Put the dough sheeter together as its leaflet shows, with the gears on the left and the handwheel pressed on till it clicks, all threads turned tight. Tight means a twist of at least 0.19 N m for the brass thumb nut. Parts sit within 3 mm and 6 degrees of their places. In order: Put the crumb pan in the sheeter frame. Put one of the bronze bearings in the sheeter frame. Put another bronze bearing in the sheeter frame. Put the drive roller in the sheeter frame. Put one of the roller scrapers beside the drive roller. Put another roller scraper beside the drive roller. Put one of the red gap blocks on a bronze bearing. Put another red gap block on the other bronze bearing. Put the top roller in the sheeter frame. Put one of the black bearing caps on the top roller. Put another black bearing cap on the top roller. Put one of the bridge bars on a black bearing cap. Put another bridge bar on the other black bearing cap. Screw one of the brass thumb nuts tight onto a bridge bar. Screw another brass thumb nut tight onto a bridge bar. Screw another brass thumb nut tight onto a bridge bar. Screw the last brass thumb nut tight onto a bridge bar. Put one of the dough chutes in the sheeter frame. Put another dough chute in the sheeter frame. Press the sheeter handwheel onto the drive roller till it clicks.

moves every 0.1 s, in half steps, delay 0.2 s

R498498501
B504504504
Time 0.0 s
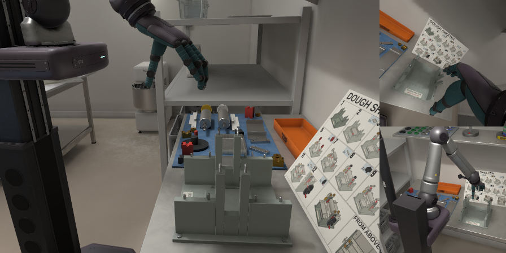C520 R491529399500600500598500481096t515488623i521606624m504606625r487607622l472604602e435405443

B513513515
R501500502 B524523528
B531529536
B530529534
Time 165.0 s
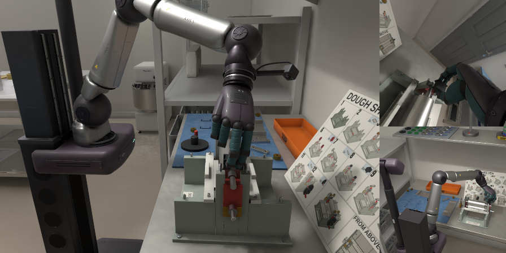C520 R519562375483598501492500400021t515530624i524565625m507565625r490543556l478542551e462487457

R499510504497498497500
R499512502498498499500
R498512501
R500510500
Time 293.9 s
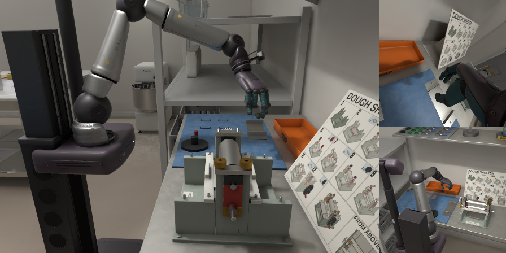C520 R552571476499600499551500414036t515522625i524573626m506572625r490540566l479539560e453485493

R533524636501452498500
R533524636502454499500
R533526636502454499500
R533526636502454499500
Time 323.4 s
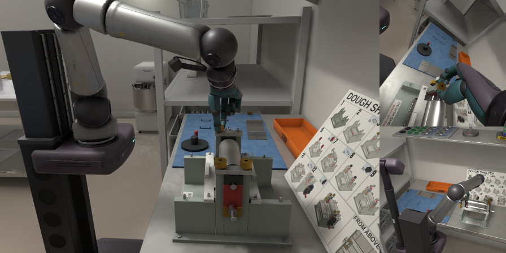C520 R517564425499600500532500595016t513531624i524562625m506563625r490540563l479539557e431488423

R502498499499566498500i498491497r500500497l500500498
R501498498499536498500l500500498
Rm498484493r500501497l500501498
R501498498500504500500
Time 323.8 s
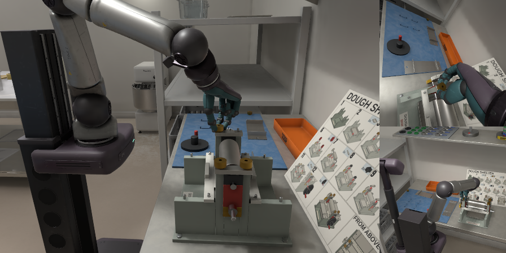C520 R516563426500600500576500565015t513532623i524559624m508564625r490540560l479540554e423480439

hold
Rt508527490r500501499l500501499
hold
hold
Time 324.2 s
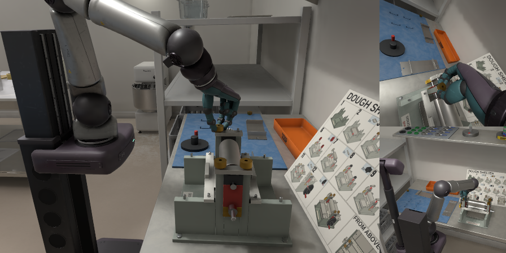C520 R516563426500600500578500563015t513532623i524559624m506564625r490541557l479541552e423480440

R501498498500532500500t507527489r499501499l500500499
R501498498500564500500
R501498498498588501500
R501498498498592499500
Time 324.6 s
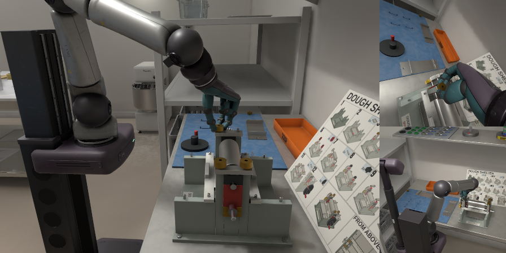C520 R516563426500600501583500556015t514532624i524559624m506564625r490542556l478542551e422478445

R499498498498568499500
Rt510527489r500501500
hold
R501498496t513527489m500483492
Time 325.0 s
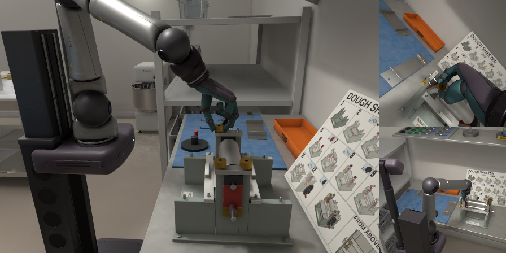C520 R516563426500600500599500514014t510533623i524559624m506564625r490542556l478542551e421475460

hold
hold
Rt514527489i497491497
hold
R499498496500516500500
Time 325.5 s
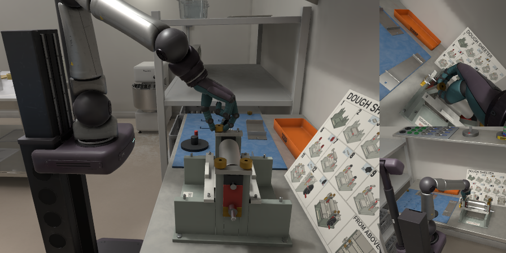C520 R517563426500600500599500511014t511532623i525559624m507564625r490543556l478542551e421475461

R499498498500542500500t514527488i497490496m498483492
R499498498500552500500
R499498498500540500500
Rt515527488
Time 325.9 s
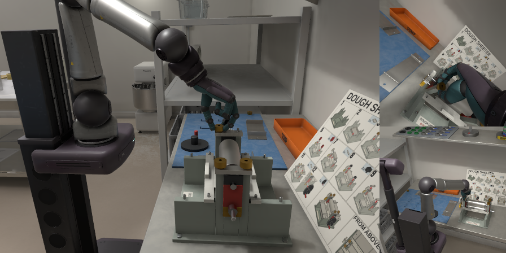C520 R517563426500600500600500499014t512532623i525560625m506563625r490543556l478542551e420475465

hold
hold
hold
R499500498500500500500t516528488
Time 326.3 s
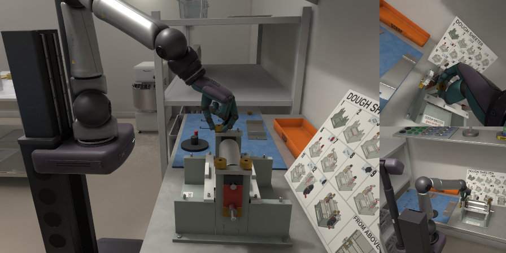C520 R517563426500600500599500486014t512532623i525559624m505563625r490543556l478542551e420475467

hold
hold
hold
Rt514524490i497491496m500486493
R496498495t493501500i499498499m500494498
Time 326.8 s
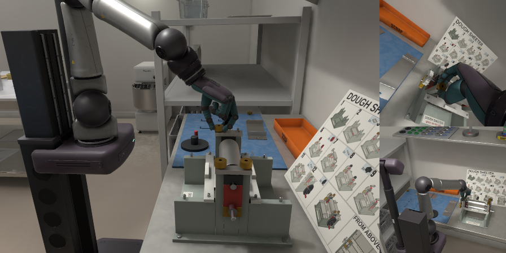C520 R517563426500600501599500487011t521535623i524558624m505563625r490543556l478542551e420475467

R492496494t489480507i501503501m500503501
R492496494498500501500t489478507i502505501m500506501
Rt489477507i502506501m500507501
R491502492499500502500t487471506i500508500m501507500r500498503l500499503
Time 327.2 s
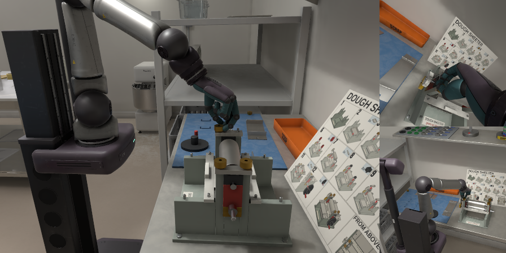C520 R518563427501600501599499486000t528548618i524559624m505562625r490543556l478542551e420475467

Rt485474504i499506501m501504500r500497504
Rt490489501i499504501r500498507l501498506
Rt498501500i499502501l501500504
R498498501t502506500r500500504
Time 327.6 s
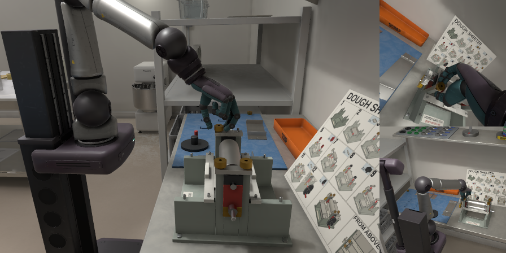C520 R517563425500600500599500485036t514518624i524568625m506570625r490541559l478541553e420475467

Ri500501500l500500502
Rt502503500r500500502
hold
Rl500500501
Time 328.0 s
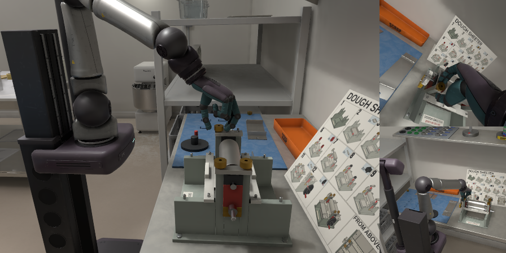C520 R517563426500600500599500485032t514523625i524570626m506570625r490540564l478540558e420475467

hold
hold
Rl501499501
hold
R499500498
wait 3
R500480506500498500500t500498500i500502500m500502500
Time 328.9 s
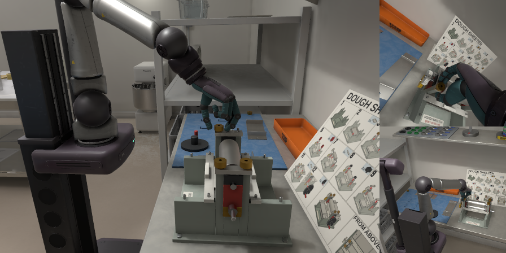C520 R517563425500600500599500485031t515524624i524570626m506570625r490540566l479539560e420475467

R503462516500496500500
R511448536500492500500m500502500
R518452559500488500500
R528474585500484500500
R535498607500480500500
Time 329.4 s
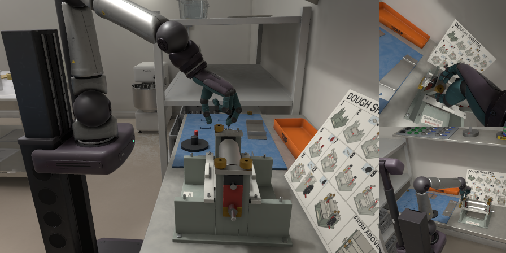C520 R518557429500600500599500488035t515522624i524572626m506572625r490540566l479539560e419475472

R539518620500476500500
R541526626502474499500
R539530628502474499500
R542530629502474499500
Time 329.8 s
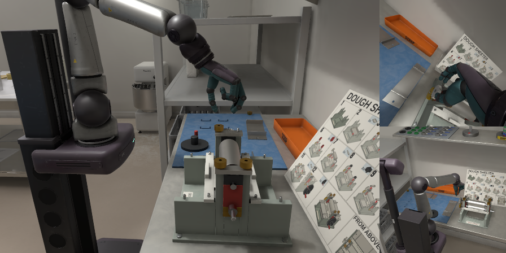C520 R523556444499600499600501498035t515522624i524572626m506572625r490540566l479539560e419475472

R542532629499474498500
R542530629499474498500
R542530629501474498500
R542530629502474499500e584518445
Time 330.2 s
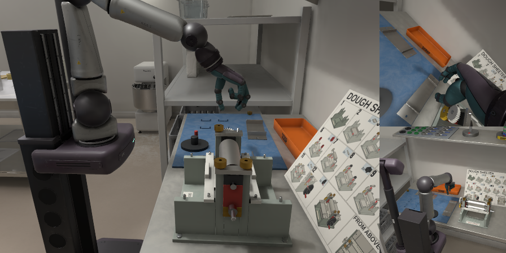C520 R531562468499600499599501515035t515522624i524572626m506572625r490540566l479539560e425475460

R542532629502474499500e593520461
R542530629500474500500e599524480
R542530629499474498500e599526497
R540530630499476498500
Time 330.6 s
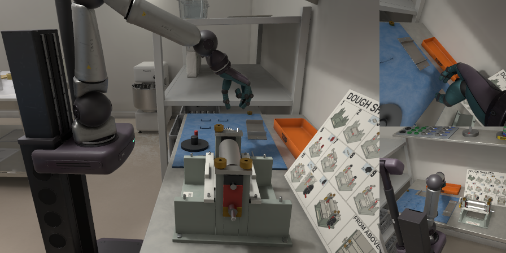C520 R538568489499600500595501530035t515522624i524572626m506572625r490540566l479539560e440478453

R539532628501476498500
R539530628502474499500
R539530628502474499500
R541530628502474499500
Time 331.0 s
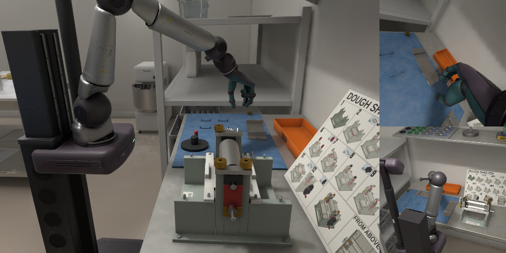C520 R545572509500600499591501542035t515522624i524572626m506572625r490540566l479539560e452482454

R541530628499474498500
R541530628499474498500
R539530628501474498500
R539530628502476499500
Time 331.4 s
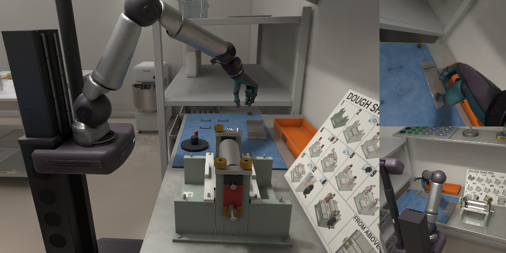C520 R553578533499600500582501557035t515522624i524572626m506572625r490540566l479539560e473493463

R541530626502476499500e583584565
R541530626502474499500e578592570
R540530624501474498500e571598575
R537528620501476498500e559600584
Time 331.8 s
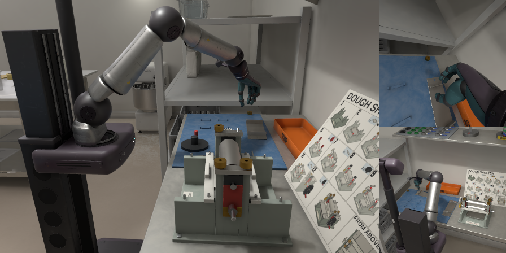C520 R560583555499600499573501568035t515522624i524572626m506572625r490540566l479539560e487506473

R534526611501478498500
R530528598502482499500
R523534576502484499500
R518540557500488500500
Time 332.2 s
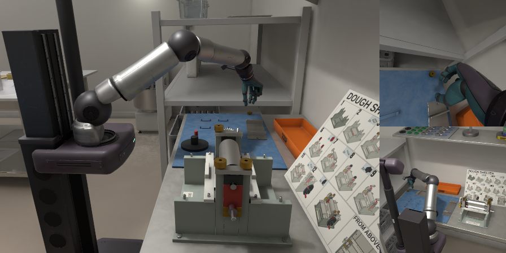C520 R567588575500600500563500578035t515522624i524572626m506572625r490540566l479539560e495522487

R511540534
R504534520
R500522508501498498500
hold
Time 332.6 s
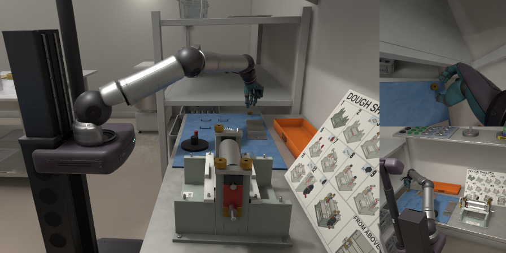C520 R570594584499600499558501582035t515522624i524572626m506572625r490540566l479539560e497531495

hold
hold
hold
hold
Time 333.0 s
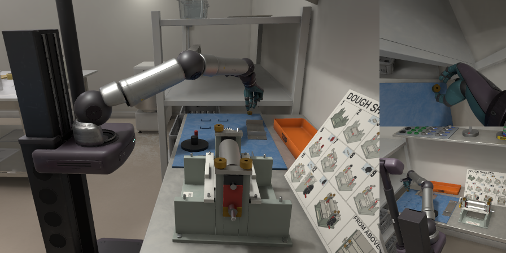C520 R571597585500600500557500582035t515522624i524572626m506572625r490540566l479539560e498533496

hold
hold
R497496497
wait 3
R499506498
R499516498
R499526498
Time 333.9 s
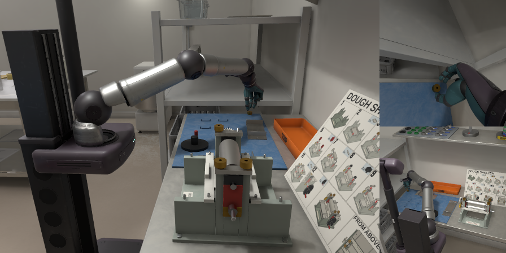C520 R571597585500600500557500582035t515522624i524572626m506572625r490540566l479539560e498533496

R498530499
R498528499
R498522499
hold
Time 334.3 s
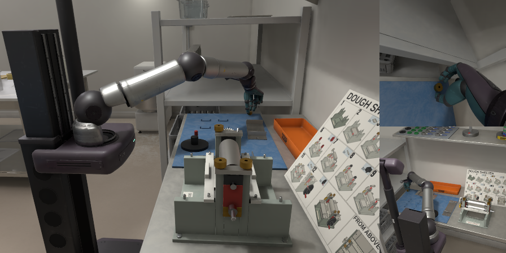C520 R571602585500600500557500582035t515522624i524572626m506572625r490540566l479539560e498535496

hold
hold
hold
Rt500513500i500487500m500488500
hold
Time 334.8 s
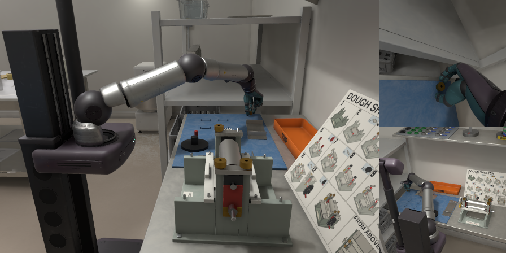C520 R571604585500600500557500582035t515522624i524572626m506572625r490540566l479539560e499536496

Rt500503499i499498499m500497499
Rt501505498i499498498m500500498r500500499l500500499
Rt502511497i499495498m500498498r500500497l500500497
Rt502514496i499492498m500495498l501500497
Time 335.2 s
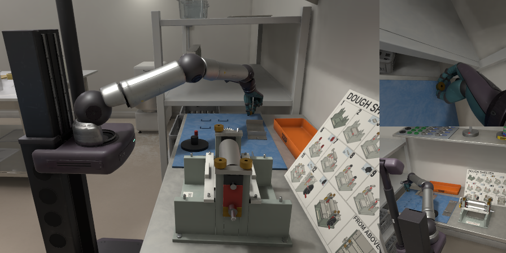C520 R571604585500600500557500582020t514529624i524565626m506564625r490540566l479539560e499536496

Rt501512497r500500497
Ri499491498m500495499r500500497l501501497
R498488494
R497474490r500500497l500500498
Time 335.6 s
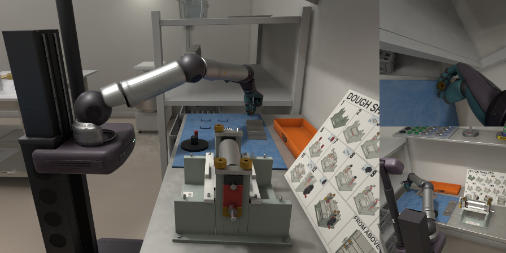C520 R571604585500600500557500582017t515532624i524564625m506563624r490540562l479539556e499536496

R493460477500498500500t502512496r500501497l500500498
R487450456
R480446429500494500500
R474448401500492500500r500501498l500501498e496436397
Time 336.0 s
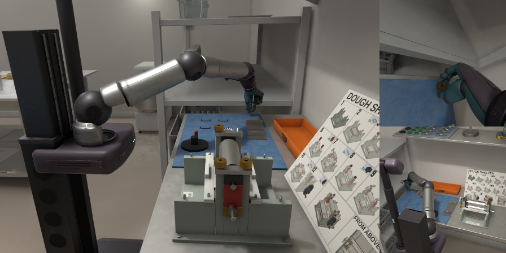C520 R570599582500600500557500582017t515532624i524563626m506563625r490541558l479540553e498532493

R468452382500490500500
R465456371500490500500
R463456367501490502500r499501499l500501499
R463458367501488502500
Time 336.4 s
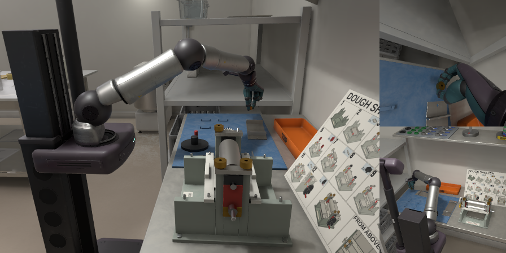C520 R566591564501600500553500585017t515532624i524563626m506563625r490542557l478541551e496520474

R465456366501488502500
R465458366500488500500
R465456366498488501500e455476386
R463456367498488501500
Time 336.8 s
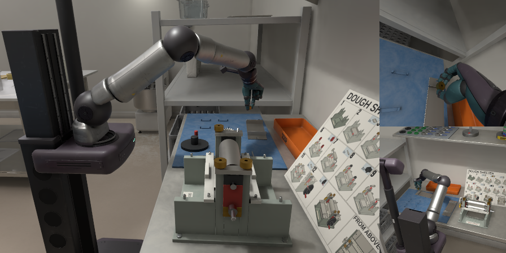C520 R561585545500600500548499588017t515532624i524563626m506563625r490542556l478542551e492513459

R463456367501488502500
R465456364501488502500
R465458366501488502500
R465456366501490502500
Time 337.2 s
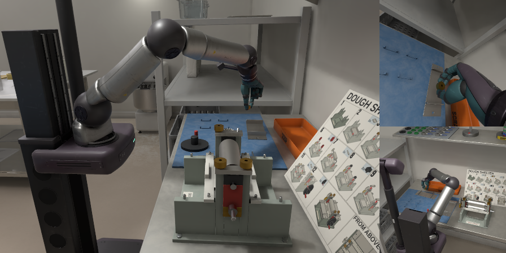C520 R554578520501600500541500591017t515532624i524563626m506563625r490542556l478542551e481508436

R465458366501490502500
R465456366500488500500e434504420
R465456366500488500500e435508426
R465456366500488500500e437510431
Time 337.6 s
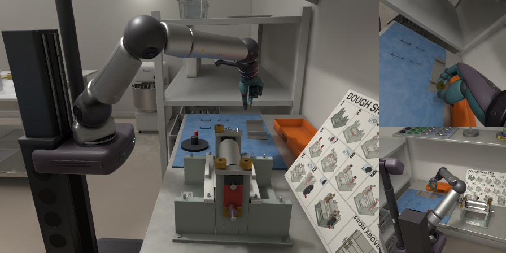C520 R548571499500600500536500593017t515532624i524563626m506563625r490542556l478542551e469507422

R465458366501490502500e438510440
R465458366501490502500e439512445
R465458364499488502500e443512451
R465456364499488502500
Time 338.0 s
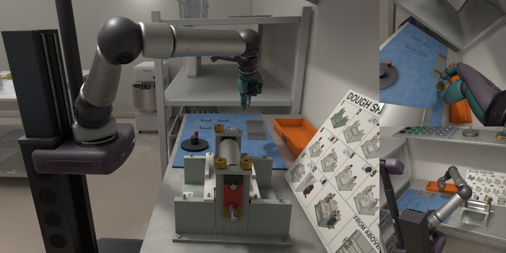C520 R543564477501600500530499595017t515532624i524563626m506563625r490542556l478542551e458508411

R465456366500488500500
R467456366500488500500t503511497i498491497m500495498r500501500
R468458368500490500500
R467458372501490502500
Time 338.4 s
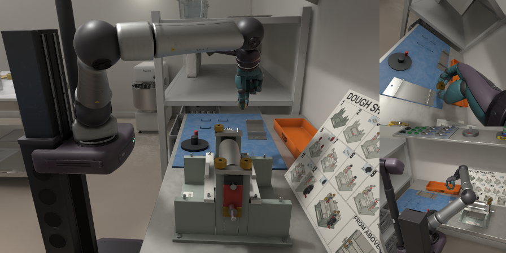C520 R537557454501600500524500597017t515532624i524563626m506563625r490543556l478542551e449510404

R469468380501490502500
R471486392501490502500e483524478
R477508411500492500500e489528476
R481528432500494500500
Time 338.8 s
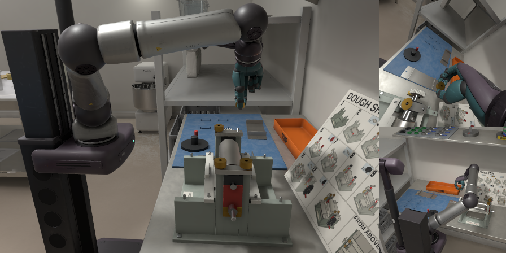C520 R532552434500600500518499598017t516531624i524563625m507562624r490543556l478542551e444512400

R486536454
R492536473t501512496i499492497
R494526487
R497516497498498501500
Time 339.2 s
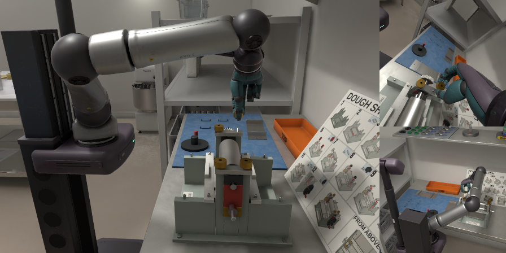C520 R530556425500600501516499599017t516531624i524563625m507562624r490543556l478542551e442516398

hold
R498502501
hold
hold
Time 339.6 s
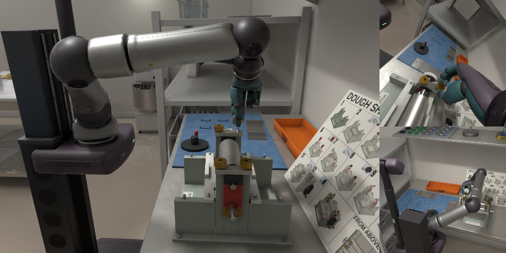C520 R529559424500600500515500599017t515531624i524563625m507562624r490543556l478542551e442517397

hold
hold
hold
R499498504
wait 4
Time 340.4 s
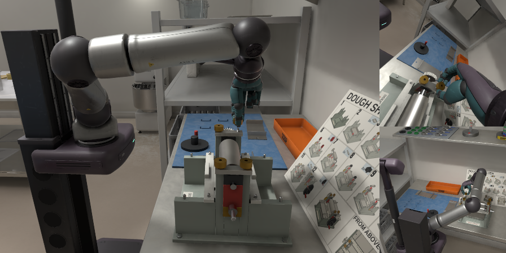C520 R529559424500600500515500599017t515531624i524563625m507562624r490543556l478542551e442517397

R499502502501502498500
R496506501501502496500
R496510501500502494500
R496512501t500512497
R498512501
R498512501
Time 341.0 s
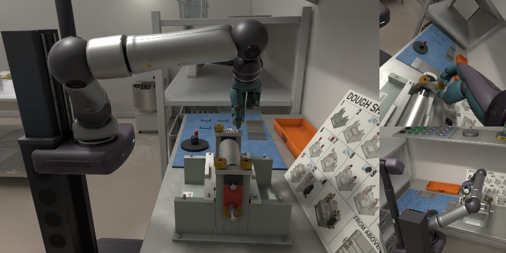C520 R529560424502600500516499599017t515531624i524563625m507562624r490543556l478542551e440518396

R498510501
hold
R498504501
Rt503512497i498493498m499495498
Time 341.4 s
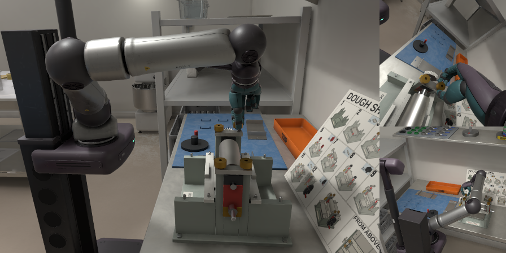C520 R530563424503600500516499599017t514531624i524563625m507562624r490543556l478542551e440518395

hold
hold
Rt501506499i500496499m500498499
R498498501t499500500i501500500m501500500
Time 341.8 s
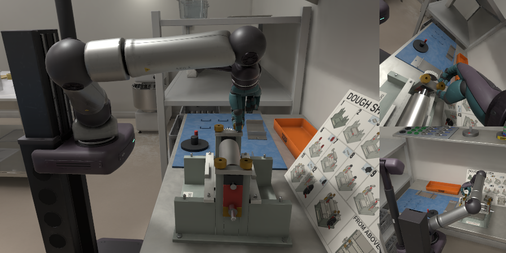C520 R530563424503600500516499599017t514531624i523563625m506562624r490543556l478542551e440518395

Rt500498500i500502500m501502500
Rt500496500i500504500m500504500
Rt500495500i500504500m500504500
Rm500503500
Rt501497500m500502501r500500503l500499501
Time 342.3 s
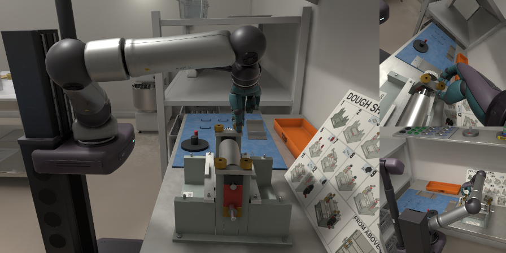C520 R530563424503600500516499599023t514528624i524566625m506566624r490543556l478542551e440518395

Ri500501500m500502501r500498506l501498505
R500498506501500502500r500499504l500499504
R500496513499500504500r500498505l501499506
R494494521500500506500m500501500
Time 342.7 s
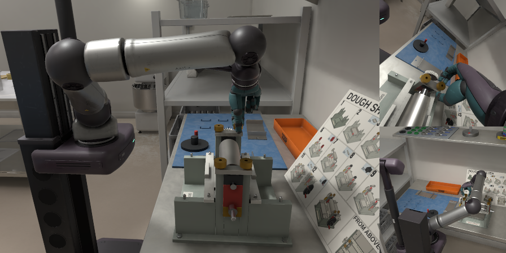C520 R529563424503600500516499599029t514524624i524569625m506569625r490542560l478540554e440518395

R480496529r500498503l501499504
R474496537r500500502l500500502
R482498545r500500502
R503498545t501504500
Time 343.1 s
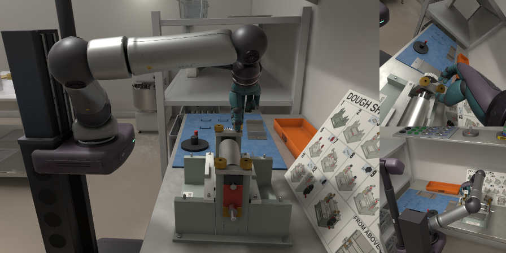C520 R528562427500600500516500599033t514521625i524569625m506570625r490540564l479539559e439516396

R526498538
R540498521t499507499
R546498501t495507499
R539500478t491503499
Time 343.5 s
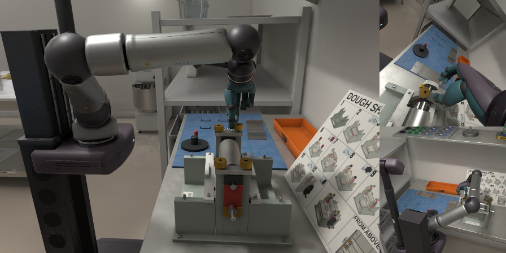C520 R528562433499600500516500599034t520520625i524569625m506570625r490540566l478539560e440515397

R522502462t491498500e522520495
R498502459t493495500e496516489
R473500466t497494501
R458498486t500494501
